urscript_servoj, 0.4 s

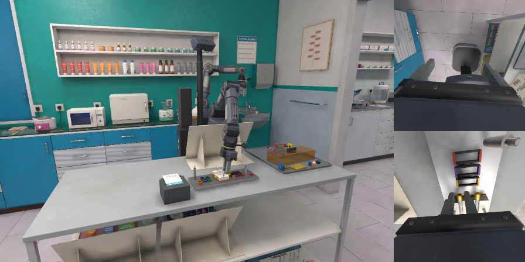R joints 99 40 -8 73 3 45 -108, -88 -713 47, -14 -1 -99, 7 -100 0, 22. L joints -19 14 4 87 -19 87 26, 419 151 385, 0 0 -100, 0 -100 0, 110. Torso joints 574. Base. Camera -527 -1747 537, 25 94 -23, 97 -26 -1
servoj([1.7225, 0.6931, -0.1401, 1.2801, 0.0518, 0.7865, -1.8879]) # right
rq_move(204) # right
servoj([-0.3383, 0.2461, 0.0719, 1.5187, -0.3376, 1.5257, 0.4502]) # left
rq_move(0) # left
set_torso([0.574])
set_base([0.000, 0.000, 0.0000])

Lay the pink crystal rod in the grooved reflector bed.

servoj([1.7041, 0.5634, -0.1304, 1.3160, 0.0557, 0.8922, -1.8799]) # right
rq_move(112) # right
set_base([0.000, 0.000, -0.0001])
